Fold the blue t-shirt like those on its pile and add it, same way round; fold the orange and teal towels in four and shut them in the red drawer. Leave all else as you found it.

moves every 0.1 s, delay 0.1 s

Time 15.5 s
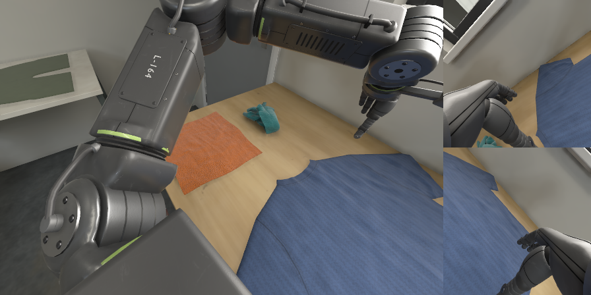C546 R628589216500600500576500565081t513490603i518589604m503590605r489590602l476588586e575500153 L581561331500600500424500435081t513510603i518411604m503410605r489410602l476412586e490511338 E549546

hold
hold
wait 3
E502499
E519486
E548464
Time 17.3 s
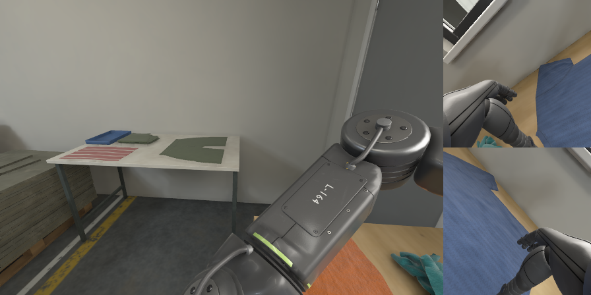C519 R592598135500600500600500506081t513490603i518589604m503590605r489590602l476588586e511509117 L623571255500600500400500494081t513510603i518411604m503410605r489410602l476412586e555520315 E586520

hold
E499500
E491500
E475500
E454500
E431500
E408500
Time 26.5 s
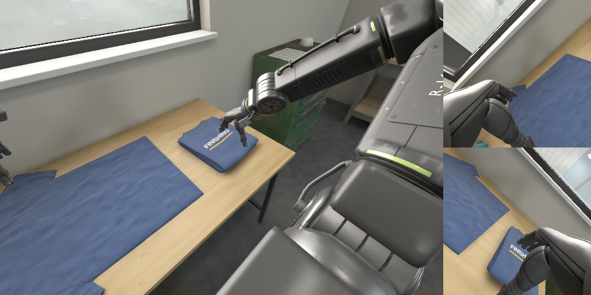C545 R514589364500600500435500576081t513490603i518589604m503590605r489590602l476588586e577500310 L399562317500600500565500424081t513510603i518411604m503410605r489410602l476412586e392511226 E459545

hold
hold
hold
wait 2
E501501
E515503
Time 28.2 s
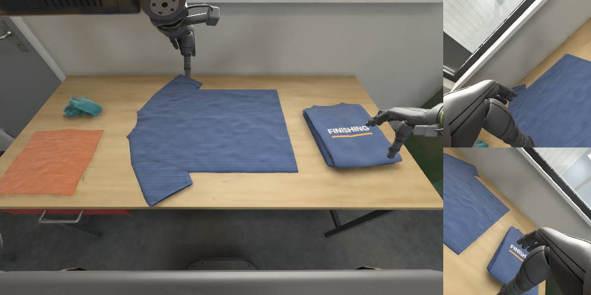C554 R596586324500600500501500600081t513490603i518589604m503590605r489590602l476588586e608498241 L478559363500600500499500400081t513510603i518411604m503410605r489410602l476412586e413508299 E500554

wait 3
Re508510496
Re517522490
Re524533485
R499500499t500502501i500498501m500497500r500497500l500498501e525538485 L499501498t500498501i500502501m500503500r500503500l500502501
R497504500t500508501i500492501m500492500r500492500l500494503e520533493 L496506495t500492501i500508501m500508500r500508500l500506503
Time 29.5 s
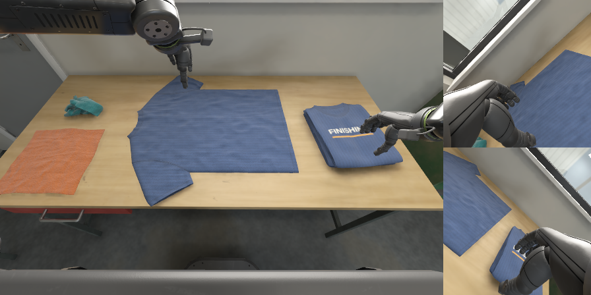C554 R593592326500600499501501600055t513505604i518572605m503573605r490573602l477578591e619514239 L475567359500600500499500400055t513495604i518427605m503427605r490427602l477422591e409511299 E500554

R481528509t500504500i500496500m500496500r500497500 L478541475t500496500i500504500r500503500l500506501e477516493
R481528510t500510500i500495500m500496500l500497500 L478541475t500488499i500506500m500505500e479516493
R483528510t499496500i500501500m500497500 L478542475t500504500i500499500e479517493
R485527509i500501500 L477542475i500499500e480519493
R485527508m500499500e497609501 L478542475
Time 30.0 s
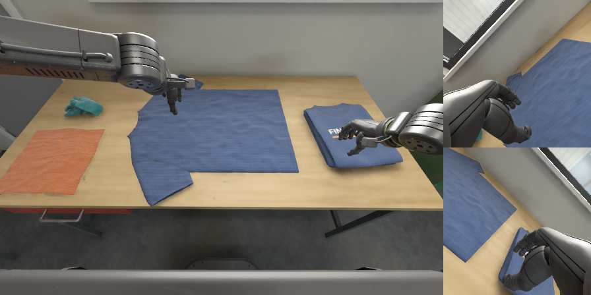C554 R585603330500600499501501600043t513513605i518568606m503569605r490569602l477570592e625535246 L466584350500600500499500400042t513486604i518432606m503431605r490431602l477429592e400517296 E500554

R483527508t500498500e488598505 L478542474
R480528509e484575511 L478542474e476533492
R478528510e483557514 L477542475e476537490
R479528511e484542515 L477542476e477536488
R480527510e484535515 L477542476e478535486
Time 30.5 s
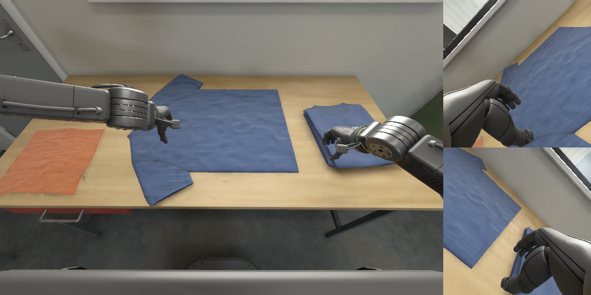C554 R579614334500600499501501600046t512510604i518569606m503569605r490569602l477570592e622570248 L457601340500600500499500400046t513490604i518431606m503431605r490431602l477429592e391528293 E500554

R481527510e484532513 L478542475e479537483
R481527509e482531512 L478542474500501500500e479539480
R481527510e481530512 L478542475e480538478
R481528510e488520508 L478542475e482534477
R482528510e481527511 L478542475e484533476
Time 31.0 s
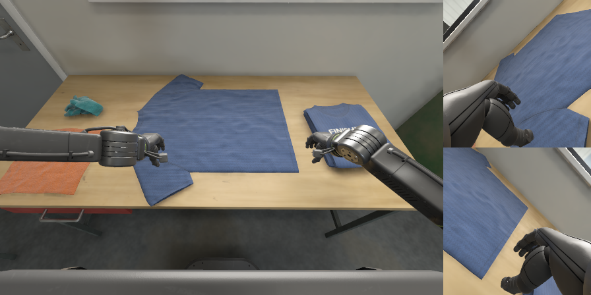C554 R572626339500600499501501600046t512510604i518569606m503569605r490569602l477570592e616583253 L449618331500600500498500400046t513490604i518431606m503431605r490431602l477429592e382543286 E500554

R482528510 L478542475e486530475
R482527510 L478542475e487526475
R482527510 L479541476e489525475
R485523508 L482535479
R488519506 L486528483
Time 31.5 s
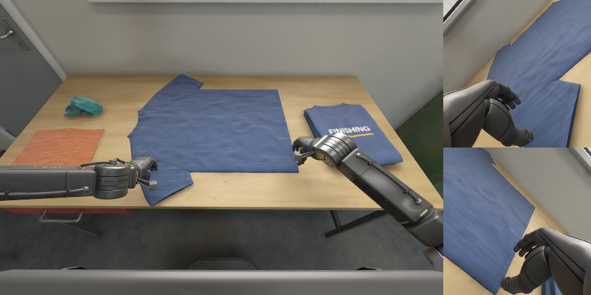C554 R565637343500600500501500600046t512510604i518569606m503569605r490569602l477570592e608593257 L440635322500600500498500400046t513490604i518431606m503431605r490431602l477429592e377555276 E500554

R493511503 L491517489
hold
hold
hold
hold
hold
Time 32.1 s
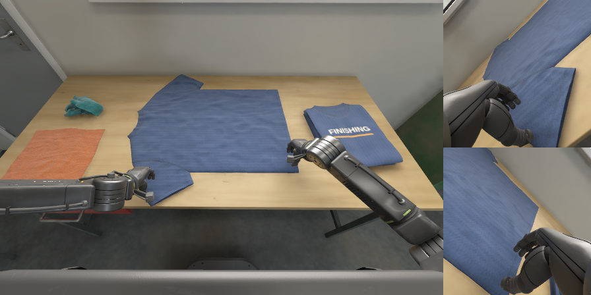C554 R562641345500600500501500600046t512510604i518569606m503569605r490569602l477570592e605597258 L437641318500600500498500400046t513490604i518431606m503431605r490431602l477429592e375558272 E500554

hold
L500499499
hold
L500499498
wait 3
R501501499 L501502499
R502504498 L501505498
R504508498 L502509497
R505512498 L503511496
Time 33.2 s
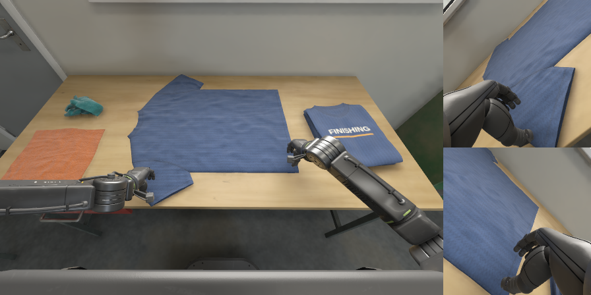C554 R563641345500600500501500600046t512510604i518569606m503569605r490569602l477570592e605597258 L437642318500600500498500400046t513490604i518431606m503431605r490431602l477429592e375559272 E500554

R505514499 L503513496
R505514499501501500500 L503514495
R504513499 L502513496
R503510499 L502510496
R502506498 L501506498
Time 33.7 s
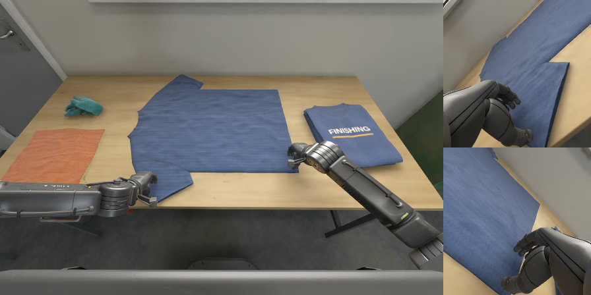C554 R565647344500600500502500600046t512510604i518569606m503569605r490569602l477570592e604598257 L438647317500600500498500400046t513490604i518431606m503431605r490431602l477429592e377562274 E500554

hold
hold
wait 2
R500500500 L500500499
R500501500 L500501499
R500502499 L500502499
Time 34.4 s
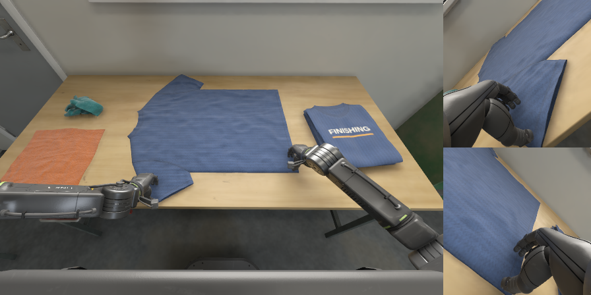C554 R565648344500600500502500600046t512510604i518569606m503569605r490569602l477570592e604598256 L438648316500600500498500400046t513490604i518431606m503431605r490431602l477429592e377563274 E500554

R500502499 L501503499
R500502499 L501503499
R500502499 L500503499
L500503499
L500503499
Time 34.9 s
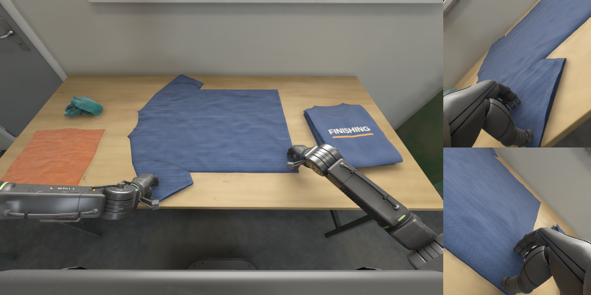C554 R565649344500600500502500600046t512510604i518569606m503569605r490569602l477570592e604598256 L438650316500600500498500400046t513490604i518431606m503431605r490431602l477429592e378563275 E500554

R500501499 L500503499
L500503499
R500501499 L500504499
hold
R500501500
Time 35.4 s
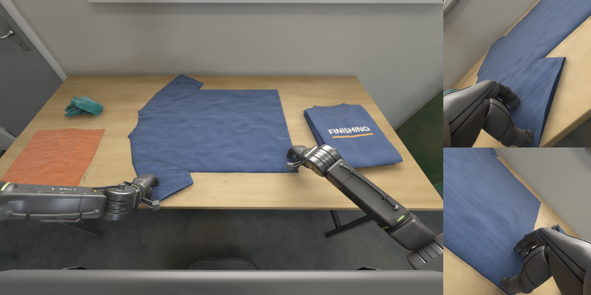C554 R565650344500600501502499600046t512510604i518569606m503569605r490569602l477570592e604599256 L438651317500600501498501400046t513490604i517432605m503431605r490431602l477429592e378564275 E500554

R500501500
R500501500 L500502499
R500501500
R500501499
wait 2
Rt500505500i500495500m500495500r500495500l500495500 Lt500494500i500505499m500505500r500505500l500504500
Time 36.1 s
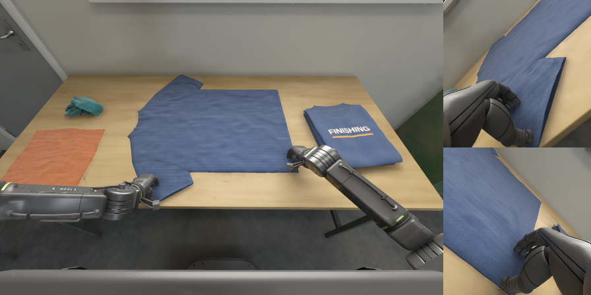C554 R565651345500600501502499600046t512510604i518569606m503569605r490569602l477570592e603599256 L439651317500600501498501400046t513490604i517432605m503431605r490431602l477429592e378564275 E500554

R500501500 Li500505500
R500502500t500505500m500495500r500495500l500495500 Li500505500r500505500
Rt500504500i500494500m500495500r500495500l500495500 Lt500495500i500505500m500505500r500505500l500503500
Rt500504500m500495500r500495500l500495500 L500503498i500505500r500505500l500503500
Rt500504500i500494500m500495500r500495500l500495500 Lt500496500i500505500m500504500r500505500l500503500
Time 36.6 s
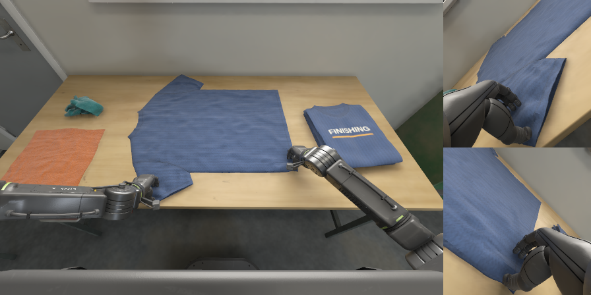C554 R565651345500600501502499600035t512515604i518563606m503563605r490562602l477563592e603599256 L439651317500600501498501400036t512485604i517436605m503437605r490438602l477434592e378564275 E500554

Rt500504500i500494500m500495500r500495500l500495500 Lt500496500i500505500m500504500r500505500l500504500
Rt500504500i500494500m500495500r500495500l500495500 L500502499t500496500i500505500m500504500r500505500l500504500
Rt500505500i500493500m500495500r500495500l500495500 Lt500495500i500505500m500504500r500505500l500504500
Rt500505500i500493499m500495500r500495500l500495500 Li500505500m500504500r500505500l500504500
R500502498t500505500i500492499m500495500r500495500l500495500 Lt500495500i500506500m500504500r500505500l500505500
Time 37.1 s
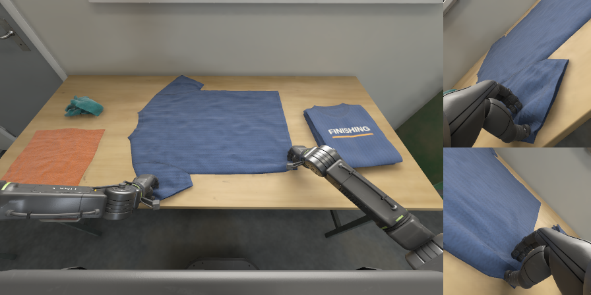C554 R565651345500600501502499600023t513521605i518556606m504556605r490555602l477556592e603599256 L439651317500600500498501400027t512482605i517442605m503442605r490445602l477440592e378564276 E500554

Rt500505500i500493500m500495500r500495500l500495500 Lt501495500i500506500m500504500r500505500l500505500
Rt500505500m500495500r500494500l500495500 Lt501495500i500506500m500504500r500505500l500506500
Rt500505500i500494500m500495500r500494500l500495500 Lt500495500i500507500m500504501r500505500l500506500
Rt500506500i500492499m500495500r500494500l500495500 Lt500495500i500507500m500504501r500505500l500506500
Rt500506500i500492499m500495500r500494500l500495500 Lt500494500i500507499m500505500r500505500l500506500
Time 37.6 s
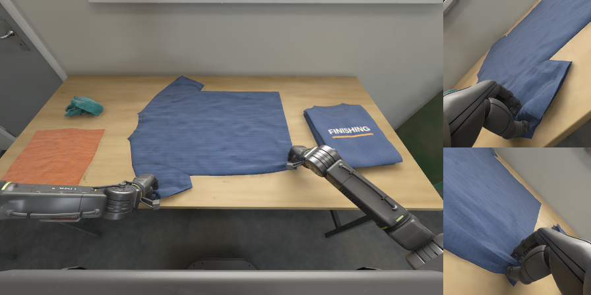C554 R565650345500600501502499600009t513527605i518549606m504549605r490546603l476548592e603599256 L439650317500600501498501400015t512476605i517449606m503447606r490453602l477449592e378564276 E500554

Rt500507500i500492499m500495500r500494500l500494500 Lt500494500i500508499m500506500r500506500l500506500
Rt500508499i500493498m500494500r500495499l501494500 Lt500494500i500508499m500506500r500506500l500506500
R500501499t500509499i500493498m500494500 L499502498t500494500m500505500r500505500l500506500
Rt500505499i499496499m500494500 Lt500493499i500507498m500506499l501505499
R500502499t502520493i498490496m500495497r500499500 Lt500492499m500506499
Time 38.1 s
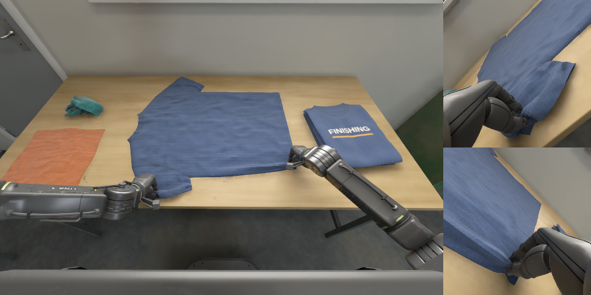C554 R565650345500600501502499600001t512529606i519542606m503544607r489539602l477540592e603599256 L439650317500600500498500400002t513471606i518456606m503455606r489461603l476458592e378564276 E500554

Rt504534485i497483492m501492495 Lt500496499i500503499m500506500
Rt506544476i497477488m501489493 Lt500494498m500502499
Lt501480493i498511496m501504497
Lt503468485i498518492m501507495
L500503499t505460477i497523488m501510494
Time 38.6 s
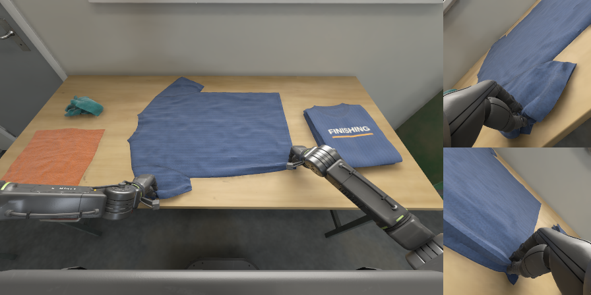C554 R565650345500600501502499600000t512531606i518542606m504544606r489538602l477540592e603599257 L439650317500600500498500400000t512469605i517456606m504458605r490462603l477460591e378564276 E500554

hold
Rt506542475
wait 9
R500503500
hold
R500502499
hold
hold
hold
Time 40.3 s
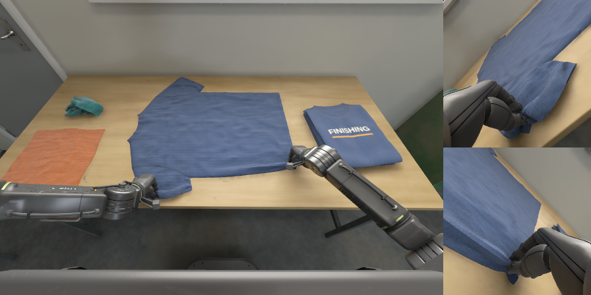C554 R565650345500600501502499600000t512531606i518543606m504544606r489538602l477540592e603599257 L439651317500600500498500400000t512468605i518456606m503458605r490462603l477460591e378564276 E500554

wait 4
R500503500
hold
hold
L500502499
hold
hold
R500500498 L500499498
R500496497499499500500 L500496496
R500493494 L499491493
R500489490 L499487489500499500500
R499488486 L499485486
R499489484 L500485483
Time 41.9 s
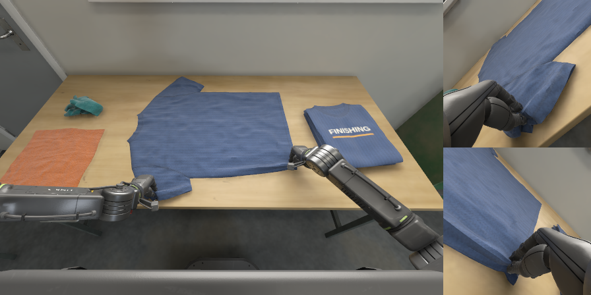C554 R565649343500600500501500600000t512531606i518543606m504544606r489538602l477540592e605598255 L438648315500600500498500400000t512467605i519456606m503458605r490462603l477460591e377563273 E500554

R500492483 L500486483
R500493483 L500487482
R500494482 L500488482
R500494481 L500489481
R500496483 L500491483
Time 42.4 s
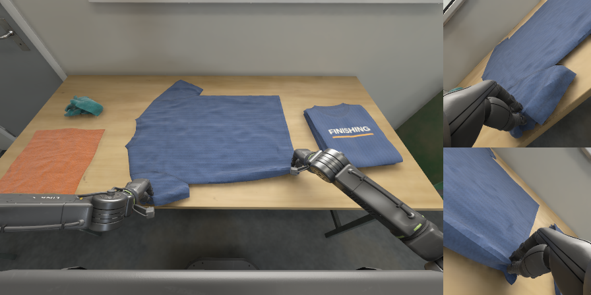C554 R565645337500600500501500600000t512531606i518543606m504544606r489538602l477540592e608595251 L438643309500600500499500400000t512467605i519456606m502458605r490462603l477460591e374561268 E500554

R500496487t506541476 L500493486
R500498491
hold
L500499498
hold
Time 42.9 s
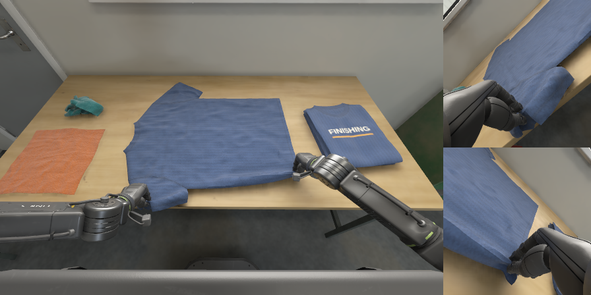C554 R565644332500600500501500600000t513531606i518543606m504544606r489538602l477540592e610593248 L438640304500600500499500400000t512467605i519456606m503458605r490462603l477460591e373560265 E500554

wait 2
R500498500499500500500 L500494501499500500500
R500496501498500500500 L500488504
R500494503496500500500 L501479508498500500500
R501493505495500500500 L501473513498501500500
R501492506494500500500 L501470517497501500500
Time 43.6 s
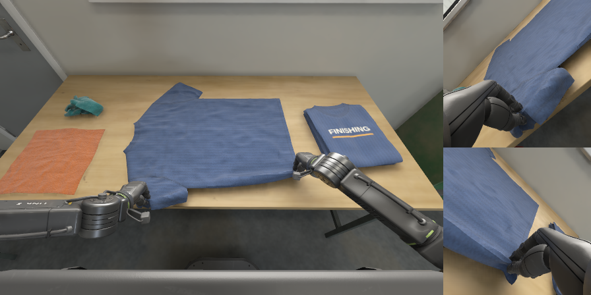C554 R565643332500600498501502600000t513531606i518543606m504544606r489538602l477540592e610593249 L438637305500600499499499400000t512467605i519456606m502458605r490462603l477460591e372559265 E500554

R500492507494500500500 L500470520497500500500
R500493507494500500500 L500471523497500500500
R500493508494500500500 L500473526497500500500e502485511
R500494509493500500500 L501475528497500500500e504486515
R500495509493500500500 L501477530497500500500
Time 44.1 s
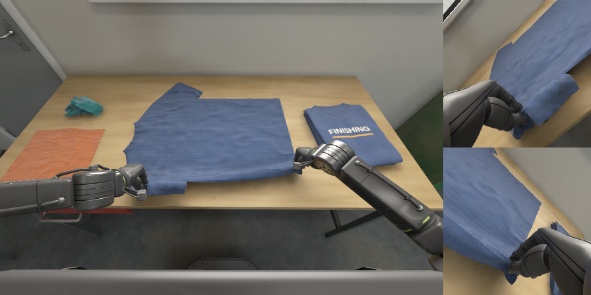C554 R565641335500599490501510599000t513531606i518543606m504544606r489538602l477540592e609593255 L438626313500600494499494400000t512467605i519456606m502458605r490462603l477460591e372554265 E500554

R500495510493500500500e495499518 L501480531496500500500
R500496510494500500500e496496519 L501482532496500500500
R500496510494500500500e497494519 L501483533
R500497510494500500500e497494519 L501485534497500500500
R501497510495500500500e497494518 L500486535497500500500
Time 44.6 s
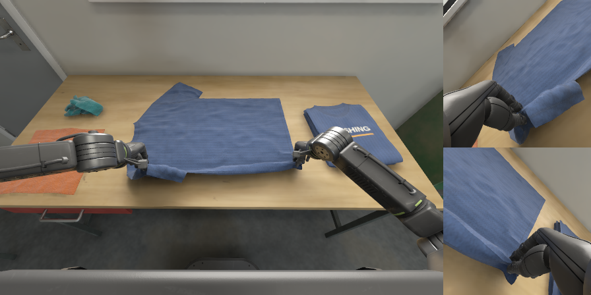C554 R565639339500598480501520598000t512531606i518543606m504544606r489538602l477540592e607593262 L439618326500599489499489401000t512467605i519456606m502458605r490462603l477460591e374549272 E500554

R501497510495500500500e497494518 L500488535497500500500
R500497510495500500500e496494518 L501489536497500500500
R500498510494500500500e495494518 L501491536497500500500
R500498510494500500500e494494519 L500494536497500500500
R500499510494500500500e494493519 L500497537497500500500
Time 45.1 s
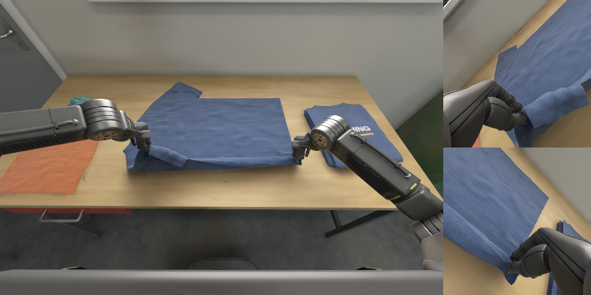C554 R565638343500596473501527596000t512531606i518543606m504544606r489538602l477540592e606590269 L439613340500599484499484401000t512467605i519456606m502458605r490462603l477460591e379546281 E500554

R500499511494500500500e493494518 L500501536
R500500510494500500500e493494518 L501504536498500500500
R500501510494500500500e492494518 L501508535498500500500
R500502510494500500500e492494517 L501511534498500500500
R500503510495500500500e492494517 L500514533498500500500
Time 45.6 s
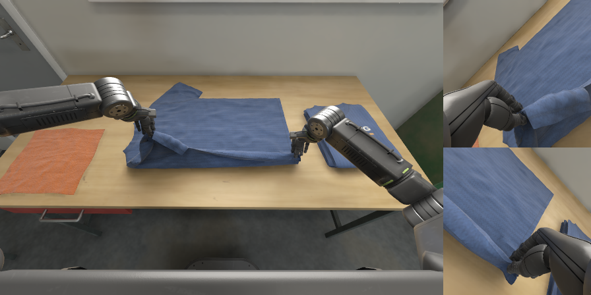C554 R565638347500593464501536593000t512531606i518543606m504544606r489538602l477540592e604587275 L439614355500598480498480402000t512467605i519456606m502458605r490462603l477460591e386545290 E500554

R500503509495500500500e492495516 L500516533498500501500
R500503508494500500500e491495516 L500517532498500501500
R500503509494500500500e490494517 L500518531497500500500
R500504508493500500500e489494518 L500520530497500500500
R500504508493500500500e488494518 L500522529
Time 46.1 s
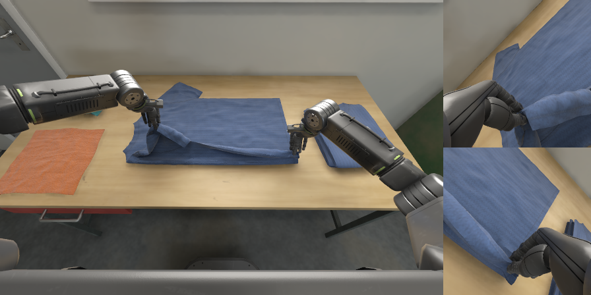C554 R565639351500590457501543590000t512531606i518543606m504544606r489538602l477540592e600585282 L440621368499597476498476403000t512467605i519456606m502458605r490462603l477460591e395548299 E500554

R500505508493500500500e487494518 L500524527498500500500
R500505508493500500500e487492519 L500525526
R500505507493500500500e487491519 L500527524498500500500
R500505507492500500500e485491519 L500528522
R500506506492500500500e484492519 L500530519498500501500
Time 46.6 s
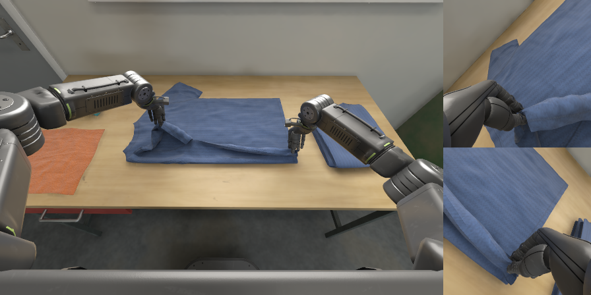C554 R565642354499585448501552585000t512531606i518543606m504544606r489538602l477540592e596582288 L440630379500596472498472404000t512467605i519456606m502458605r490462603l477460591e406555306 E500554

R500506505492500500500e483492518 L500531517
R500505504494500500500e485494515 L500528513499500500500
R500503503495500500500e488494512 L500523508499500500500
R500502501e492495508 L500514503
Re495497505
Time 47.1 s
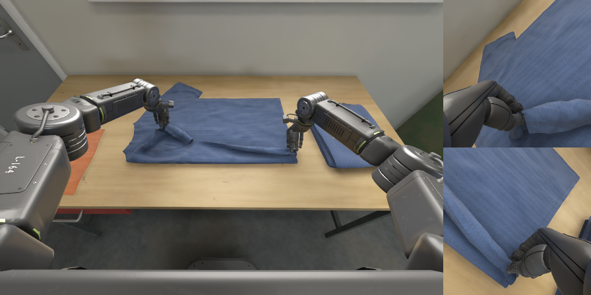C554 R565644356499579439501561579000t512531606i518543606m504544606r489538602l477540592e591579294 L440642386500595469498469405000t512467605i519456606m502458605r490462603l477460591e419565310 E500554

hold
hold
hold
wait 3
L500498497
hold
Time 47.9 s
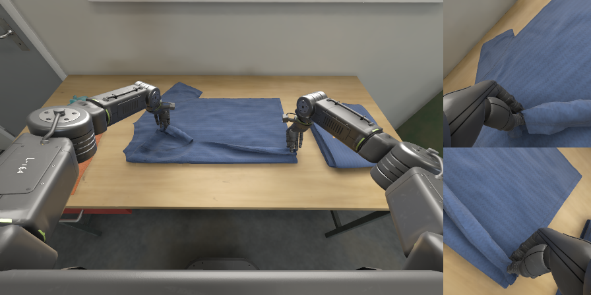C554 R565644356499579438501562579000t512531606i518543606m504544606r489538602l477540592e590578295 L440644387499595469498469405000t512467605i519456606m502458605r490462603l477460591e421566310 E500554

hold
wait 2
Rt505537480i497480490m500491494r500503501l499503500 Lt505467481i497519490m501507496r499497500l499498501
R500499500501500500500t502515493i499500499m499504498r499510501l496513502 L500499499t502488494i499500499m501493500r499488502l497488503
R500499500502500500500t500487499i500518500m499515499r498522501l498524501e501494502 L500500499501500500500t500513500i499483500m500480501r499476501l498477502
R500499501503500500500t500478499i499524499m500519500r499527500l500524500 L500500500t500524500i499478499m500476501r500476500l500475500
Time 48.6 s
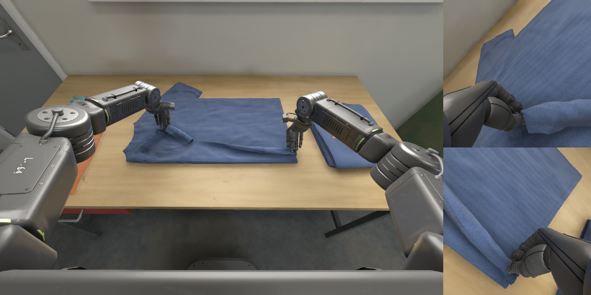C554 R565644356499579438501562579000t512532606i518544606m504546606r489541603l476543592e590578295 L440644387499595469498469405000t512466605i518455606m502457605r489458603l476457593e421566310 E500554

R500499501503501500500t500473499i499523498m500516499 L500499500502500500500t500529500i499478498m501481499l502483498
R499499501503501500500t500485500i500513499m500512500r502511499l501509499e501495502 L500499500t500516500i500488499m501489499r501492499l502493499
R499499501503500500500t500495500i500504500l501506499e501494502 L499499500502500500500t500505500m501496500r501495499l501495499
R499498501504500500500e503492502 L499499500502500500500r501496499
R500499501m500501500e502494501 L499499500t500499500
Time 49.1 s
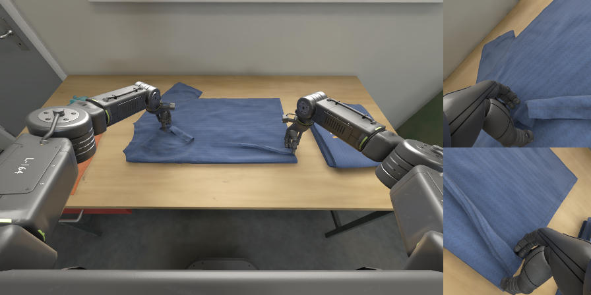C554 R565644357499581441501559581047t513509605i518570605m503568605r489568602l476569592e592576295 L440644387499596471498471404047t512491604i518431605m503431605r489433603l476432593e421566310 E500554

R500499501503500500500l501500500e502494500 L500499500502499500500
R500499501503500500500e501495502 L500499501
R499499501504500500500e501495502 L500499501502500500500
R499499501 L500500500502500500500
R499498501504500500500 L500499500502500500500
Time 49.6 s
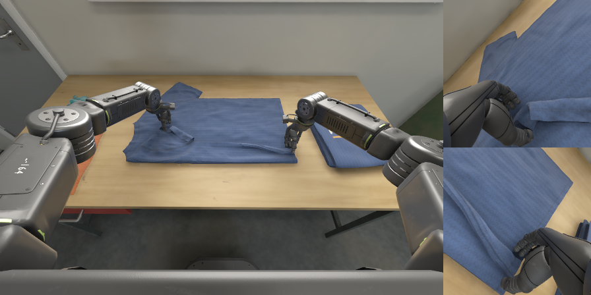C554 R565644358499584445501555584046t512510605i518569605m503569605r490569602l477571592e594573296 L439644388500596473499473404046t512490605i518431605m503431606r490431602l476429592e421567310 E500554

R500498501 L500499500502500500500
R500499501503500500500 L500499500
R500499501503500500500
L500499500501500500500
hold
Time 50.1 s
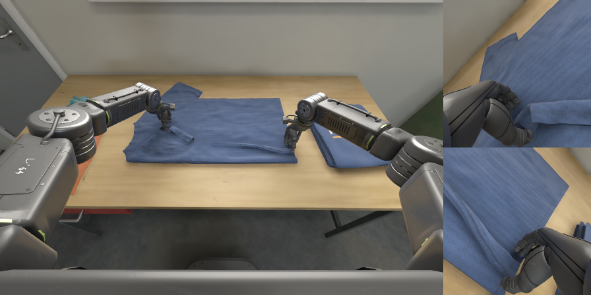C554 R565644359499586449501551586046t512510605i518569605m503569605r490569602l477571592e594573295 L440644389500597475499475403046t512490605i518431605m503431606r490431602l476429592e421567310 E500554

hold
hold
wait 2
R500499498504500500500 L501498496502500500500
R499499497507500500500 L502498494504500500500
R499498494512500500500 L503497492507500500500
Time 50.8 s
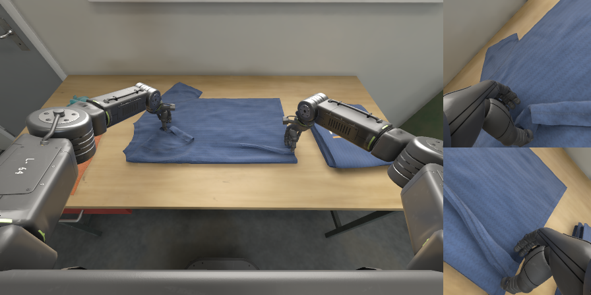C554 R565644359499587451502549587046t512510605i518569605m503569605r490569602l477571592e595573294 L440644389499597476499476403046t512490605i518431605m503431606r490431602l476429592e421567310 E500554

R499497492516500500500 L504496489510500500500
R498497492519500500500 L505496488511500500500
R498498492520500500500 L506497487511500499500
R498498493520500500500 L506498488511500499500
R498499493520500500500 L506499489511500499500
